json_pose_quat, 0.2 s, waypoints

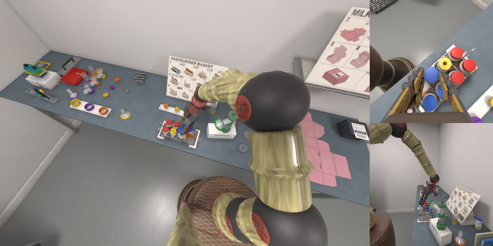R 373 336 146, -35 28 -90, 62 78 0, 35. Base. Camera 38 215 895, 45 14 -88, 30 -95 0
{"arm": {"position": [0.373, 0.336, 0.146], "rotation": [0.216, -0.320, -0.920, -0.075], "gripper": 0.035}, "base": [0.000, 0.000, 0.000]}

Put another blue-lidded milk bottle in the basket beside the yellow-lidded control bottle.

{"arm": {"position": [0.374, 0.337, 0.141], "gripper": 0.030}}
